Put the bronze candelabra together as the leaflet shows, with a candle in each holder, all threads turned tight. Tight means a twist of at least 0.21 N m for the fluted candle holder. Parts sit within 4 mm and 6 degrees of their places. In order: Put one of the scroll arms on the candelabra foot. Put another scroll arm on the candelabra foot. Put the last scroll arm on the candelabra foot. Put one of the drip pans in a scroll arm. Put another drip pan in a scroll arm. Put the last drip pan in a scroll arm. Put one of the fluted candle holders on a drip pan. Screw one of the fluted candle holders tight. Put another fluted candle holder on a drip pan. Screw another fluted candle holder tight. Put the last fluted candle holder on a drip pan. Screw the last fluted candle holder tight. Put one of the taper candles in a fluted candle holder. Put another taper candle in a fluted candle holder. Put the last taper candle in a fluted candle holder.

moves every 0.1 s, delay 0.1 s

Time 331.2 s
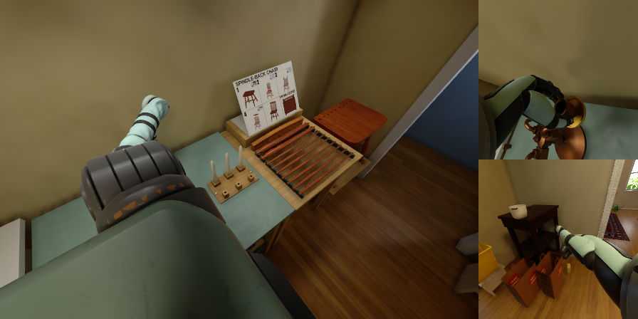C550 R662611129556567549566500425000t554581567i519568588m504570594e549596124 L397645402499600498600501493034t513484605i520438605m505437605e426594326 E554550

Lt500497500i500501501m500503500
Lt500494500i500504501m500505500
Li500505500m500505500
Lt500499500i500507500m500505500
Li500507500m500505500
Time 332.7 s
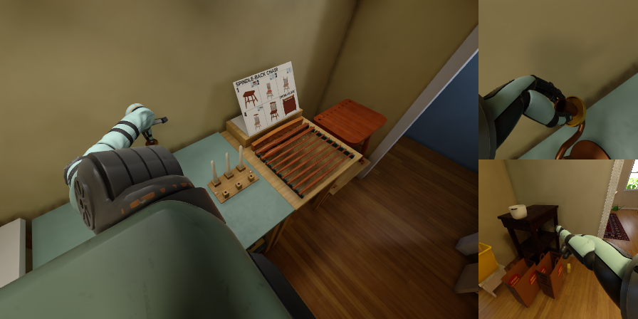C550 R662611130556567549566500425000t554581567i519568588m504570594e550596125 L397646402499600497551498414024t514479605i520442605m505443605e409587311 E554550

L501498501500552498500
L500498501500548498500t499491498i499506499
L499498501500546498500
L499498502500544498500
L501498502501543498500
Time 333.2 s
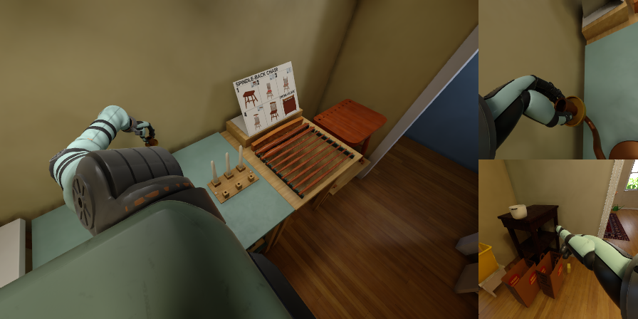C550 R662611130556567549566500425000t554581567i519568588m504570594e549596124 L397646402499600497463496407024t514479605i520442606m505443605e410584317 E554550

L502498501501529499500
L503498501500511500500t498491498
hold
hold
L501498500500500500500t498492498i500504499m500503499
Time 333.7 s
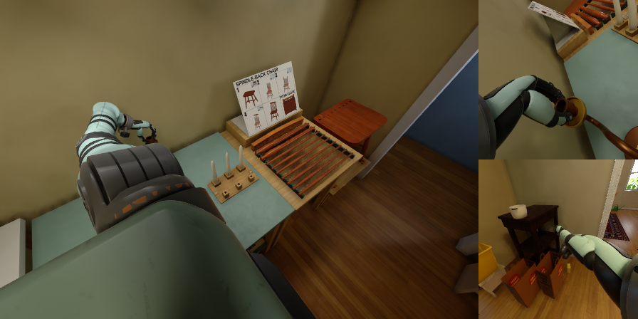C550 R662611130556567549566500425000t554581567i519568588m504570594e549596124 L397645402499600498440498420024t513479605i520443606m505443605e416582326 E554550

Lt500497499i500502499m500501499
Lt501500500i500499500m500499500
Lt501501500m500499500
Lt500502500i500498500m500498500
Lt500502500i500497500m500497500
Lt500504500i500495500m500495500
Li500496500
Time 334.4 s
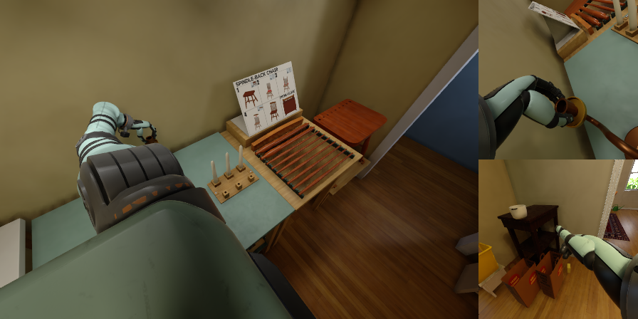C550 R662611130556567549566500425000t554581567i519568588m504570594e549596124 L397645402499600498440498420030t514482605i520440605m505440605e416582326 E554550

Lt499502500i500498500m500498500
hold
L501499500500499500500t499499500
L500499500500485501500
L500499500500468501500
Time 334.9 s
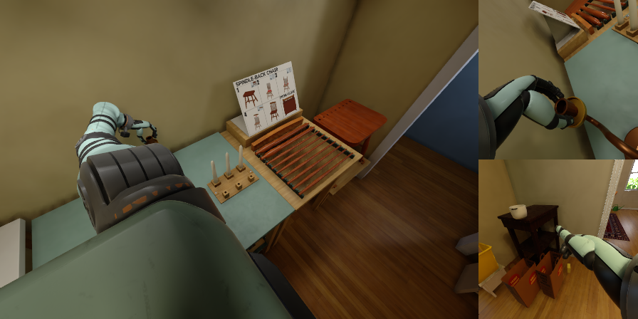C550 R662611129556567549566500425000t554581567i519568588m504570594e549596124 L397646402499600497448497414035t513484605i520437606m505437605e413583322 E554550

L500498499500458501500
L501498498501455501500e479489474
L503499498502454501500e489497483
L503499500502454501500
L502499502501453501500
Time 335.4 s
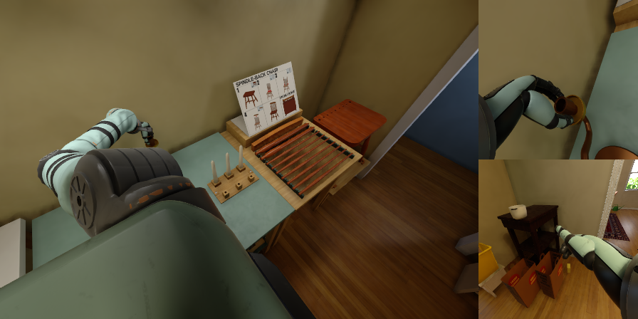C550 R662612130556567549566500425000t554581567i519568588m504570594e550596125 L397646402499600497530497405034t513484605i520437606m505437605e406582310 E554550

L501499502501451501500
L500499501501450502500
L500499500500450502500
L501499500499450502500
L501499500499451502500
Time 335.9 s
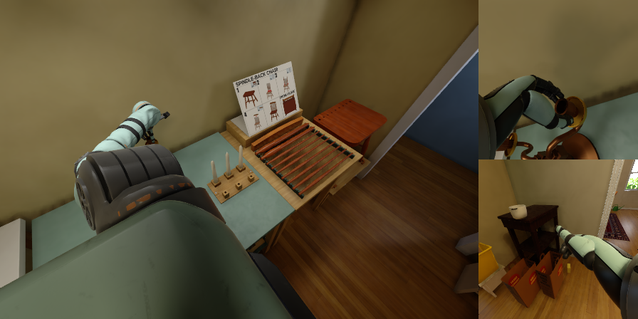C550 R662611130556567549566500425000t554581567i519568588m504570594e549596124 L397646402500600499595499468034t513484605i520437606m505437605e418591321 E554550

L502499500499459502500
L503499500499478502500
L502498499499493501500
hold
L500499499
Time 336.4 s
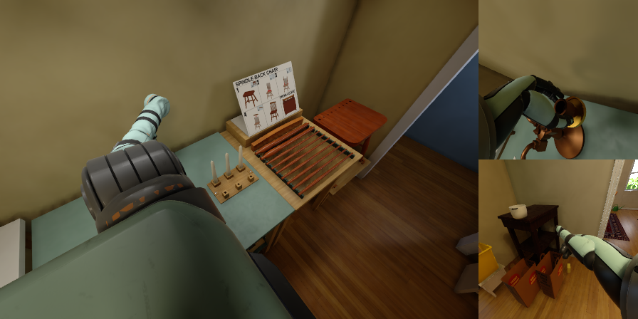C550 R662611130556567549566500425000t554581567i519568588m504570594e549596124 L397646402499600498600501506034t513484605i520437606m505437605e428592330 E554550

hold
hold
Lt500494500i500505500m500505500
Lt500493500
Li500506500m500505500
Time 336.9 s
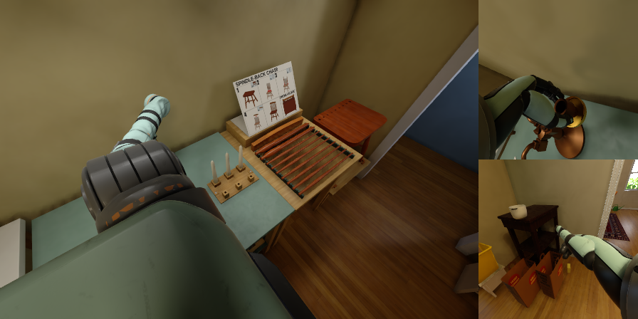C550 R662611130556567549566500425000t554581567i519568588m504570594e549596124 L397646402499600498600501506028t513481605i520440606m505441605e428592330 E554550

Lt500499500i500506500m500505500
Lt500500499i500501500m500503500
Lt500493498i500502499m500502499
Lt501487497i499503498m500502498
Lt501487497i499504499m500503498
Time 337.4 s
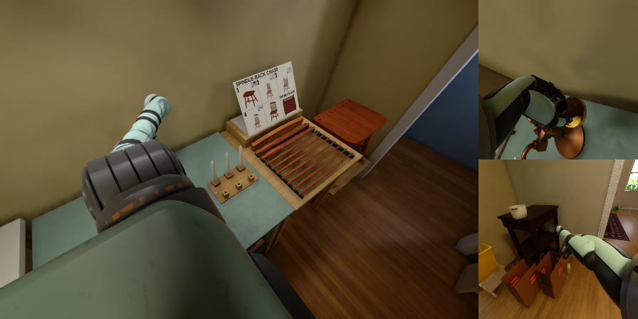C550 R662611130556567549566500425000t554581567i519568588m504570594e549596124 L397646402499600498600501506024t513480605i520443605m505443605e428592330 E554550

L500498500500509500500
L500498500500530499500
L500498500500546499500
L500498500500553499500
L500498500499554498500
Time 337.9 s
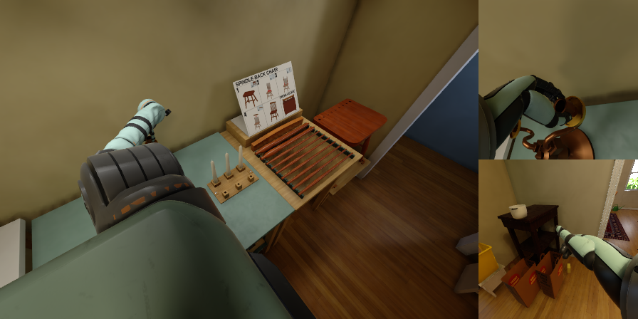C550 R662611130556567549566500425000t554581567i519568588m504570594e549596124 L397646402498600498585500448024t513479604i520442606m505443605e415590317 E554550

L501498500499554498500
L502499501500554497500t499491498i499505499
L502498501500551497500e484476494
L500497501500548498500
L499498501500547499500t497491498
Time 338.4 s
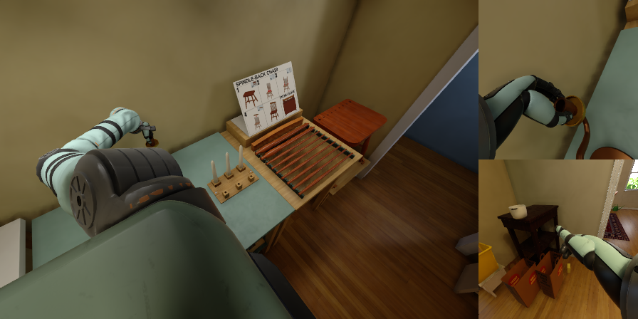C550 R662611130556567549566500425000t554581567i519568588m504570594e550596124 L397646402499600496504496400023t516478604i520442606m505443605e405580311 E554550

L500498502501547498500
L502498502501533498500t494491498i500506498
L503498501501513499500
hold
hold
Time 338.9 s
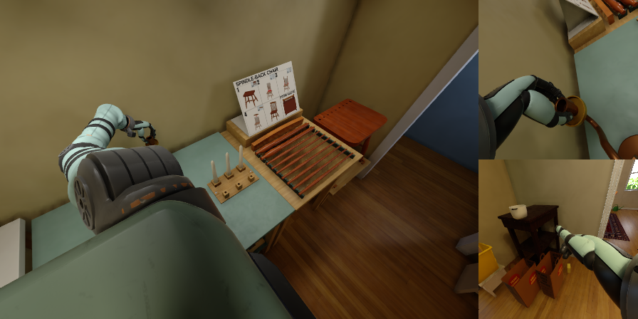C550 R662611130556567549566500425000t554581567i519568588m504570594e549596124 L397645402499600498459498409023t515479605i520442605m505444604e410583317 E554550

hold
L501498501500501500500
Lt497494499i500503500m500501500
Lt499499500i500501500m500501500
Lt500501500i500499500m500499500
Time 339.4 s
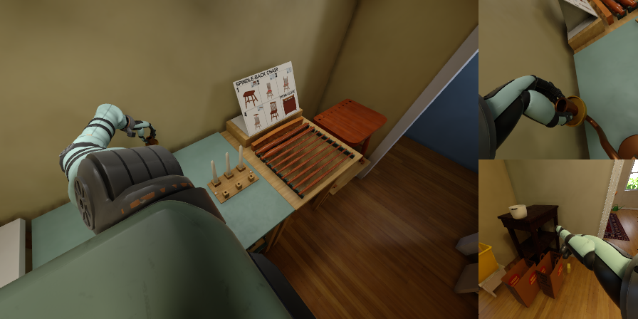C550 R662611130556567549566500425000t554581567i519568588m504570594e549596124 L397645402499600498458498409025t514480605i520442605m505444605e410583318 E554550

Lt500501500i500498500m500498500
Lt500502500i500497500m500497500
Lt500502500i500497500m500497500
L501499500t499505500i500496500m500496500
Lt499503499i500498500m500496500
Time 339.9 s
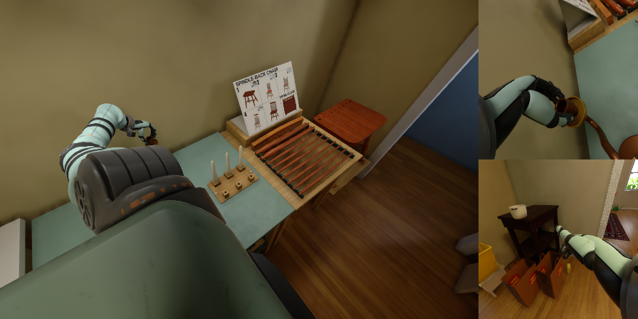C550 R662611130556567549566500425000t554581567i519568588m504570594e549596124 L397645402499600498458498409032t515483605i520438605m505440605e410583318 E554550

Lt498502499
hold
L501499500500493500500t499500500
L500499500500476501500
L501498500500463501500
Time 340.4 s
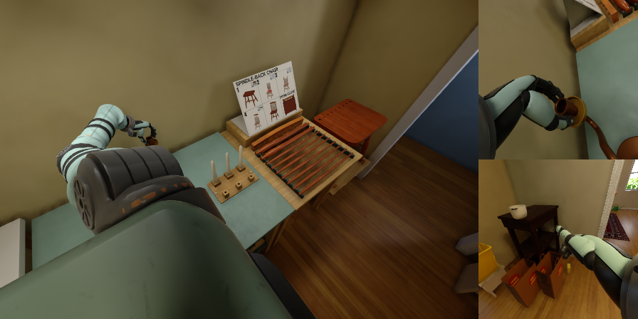C550 R662611130556567549566500425000t554581567i519568588m504570594e549596124 L397646402499600497474497403036t513485604i520437605m505437605e408582314 E554550

L502498499500459501500
L502499499501465500500
L502499501502481500500
L502498502
hold
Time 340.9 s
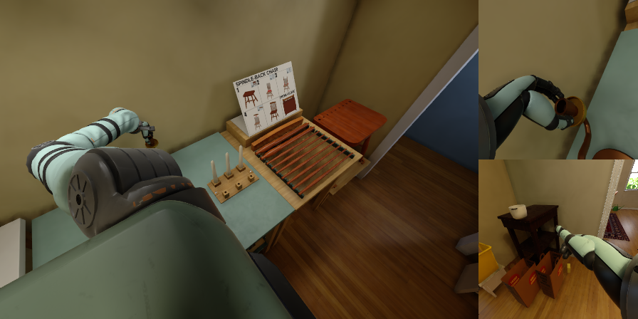C550 R662611130556567549566500425000t554581567i519568588m504570594e549596124 L397645402499600498522498402035t513485604i520437605m505437605e403576312 E554550

Lm500499500
Lt500496500i500505500m500504500
Lt500495500
Li500505500
Lt500496500i500505500m500504500
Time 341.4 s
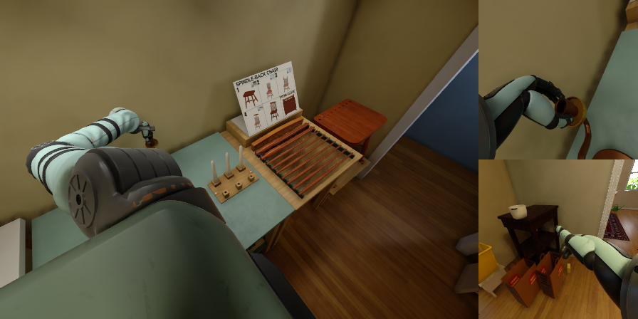C550 R662611130556567549566500425000t554581567i519568588m504570594e549596124 L397645402499600498521498402028t513481604i520441605m505440605e403576311 E554550

Lt500499500i500505500m500504500
Lt500501500i499500500m500504500
Lm500504500
Lt500495499i499504499m500501500
Lt501482495i499511497m500506497
Lt502474492i499515496m500510495
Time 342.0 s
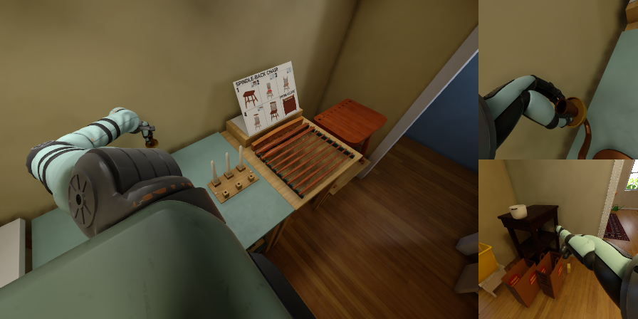C550 R662611130556567549566500425000t554581567i519568588m504570594e549596124 L397645402499600498521498402024t513480604i520443605m505444605e403576311 E554550

L501499500500503500500t502476493
L502498500500509500500
L502498500500514500500t502476492i497514496m500510496
L501498501499516500500t501473490i497516495m500512495
L501499501499516499500t500470488i497518494m500513495
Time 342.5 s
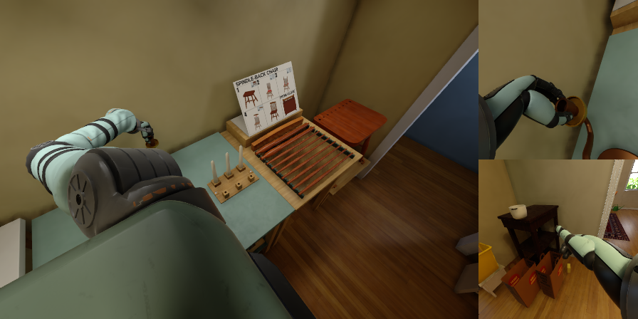C550 R662611130556567549566500425000t554581567i519568588m504570594e549596124 L397645402499600498503498400022t516479604i520444606m505445604e404576312 E554550

L501499501500516499500t499468486i497519493m500513494
L501499501500513500500
L501499501500507500500
hold
Lt496469486
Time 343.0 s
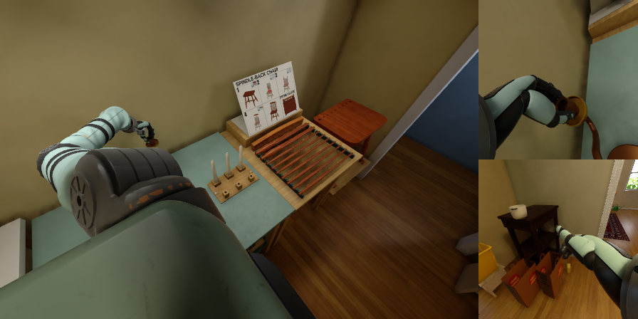C550 R662611130556567549566500425000t554581567i519568588m504570594e550596124 L397645402499600498486498401022t518479604i519444606m505446604e405579313 E554550

hold
L501499501500504500500
L501499501500511500500t495468487m500512495
L501499501500513500500
L501499501499508500500t494468487
hold
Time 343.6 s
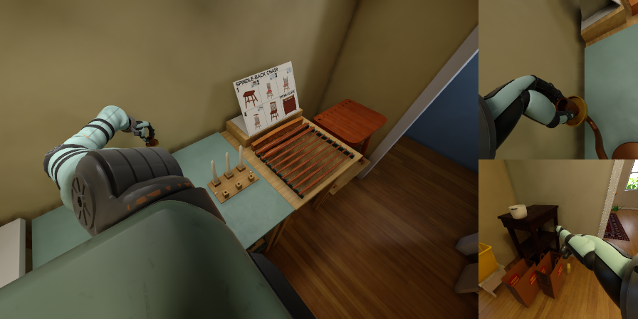C550 R662611130556567549566500425000t554581567i519568588m504570594e549596124 L397645402499600498473498404022t518479604i519444606m505446604e407581315 E554550

L501499500500501500500t497470488i499518494m499510496
hold
Lt502470487i498518493m499511495
L501499500499504500500m500510495
L501499501499511500500
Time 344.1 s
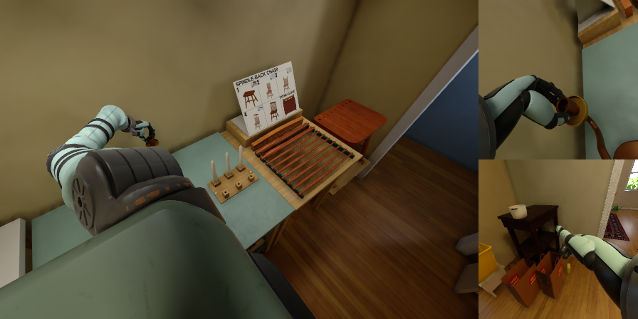C550 R662611130556567549566500425000t554581567i519568588m504570594e549596124 L397645402499600498471498404020t511478604i521444606m504448604e408581315 E554550

L501499501500513500500
L501499501500508500500
Lt508473489i496523492m500508497
Lt511479491i496520493m500507497
Lt510487495i497519494
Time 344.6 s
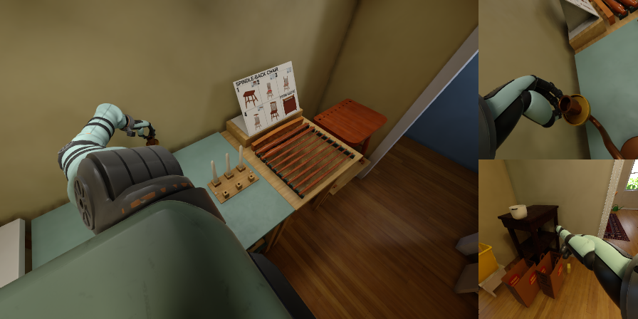C550 R662611129556567549566500425000t554581567i519568588m504570594e550596123 L397645403500600498458498409000t506459597i519449604m505454602e411582318 E554550

Lt509488495i498518494m499509496
L501497498500500500500t509488495m499511496
Li498518493m499513495
L499499496t509488494m499514494
Lt509487494i499517493m498515493
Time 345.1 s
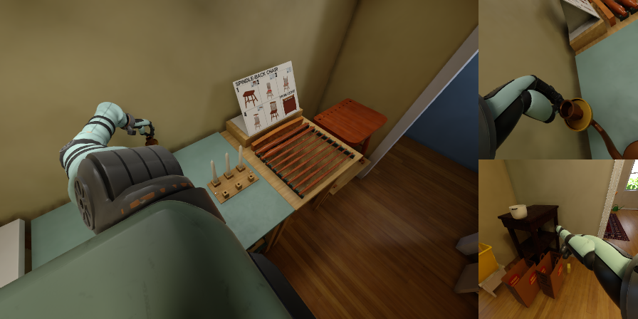C550 R662611129556567549566500425000t554581567i519568588m504570594e549596123 L398644404500600498458499409000t507455597i517453605m507452604e411582319 E554550

Lt508487493
Lt507495498i499510496m500509495
Lt504514505i499494500m505496499
Lt500533509i499481500m502477504
Lt500536509i500481500m501476504
